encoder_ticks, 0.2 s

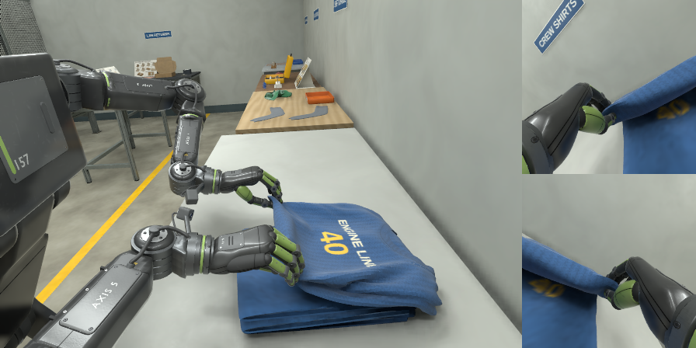R joints 37 40 -74 118 -31 -71 91, 509 -110 138, 65 8 -76, 76 -6 65, 3, tips 12 43 122, 22 61 126, 3 61 127, -13 52 122, -27 53 109. L joints 75 37 -120 118 -19 -86 121, 507 119 133, 64 -5 -76, -77 -7 -64, 0, tips 19 -44 122, 20 -62 126, 3 -58 125, -12 -53 121, -27 -54 109. Torso joints 474. Base. Camera 463 -515 503, 3 91 -41, 99 -7 -8
2470,2503,1205,3393,1696,1236,3088,3,12,43,122,22,61,126,3,61,127,-13,52,122,-27,53,109,2906,2467,682,3395,1830,1066,3428,0,19,-44,122,20,-62,126,3,-58,125,-12,-53,121,-27,-54,109,474,0,0,2048

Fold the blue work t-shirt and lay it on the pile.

2445,2505,1197,3397,1664,1231,3102,0,19,68,109,20,40,118,5,47,121,-13,51,121,-27,53,109,2881,2465,674,3400,1805,1046,3433,0,19,-68,109,20,-40,117,5,-49,121,-13,-53,121,-27,-54,109,474,0,0,2048
